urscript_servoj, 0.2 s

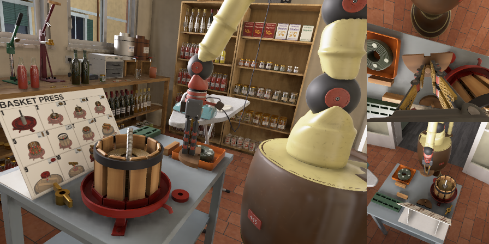R joints 40 5 27 124 0 23 -10, 326 -245 136, 1 -1 -100, 49 87 0, 16. Torso joints 255. Base. Camera 644 466 460, -36 -89 -29, -93 34 11
servoj([0.6938, 0.0920, 0.4687, 2.1674, -0.0038, 0.4011, -0.1789])
rq_move(225)
set_torso([0.255])
set_base([0.000, 0.000, 0.0000])

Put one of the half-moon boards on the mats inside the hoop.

servoj([0.6258, 0.0301, 0.3883, 2.1468, 0.0049, 0.5732, -0.2478])
rq_move(255)
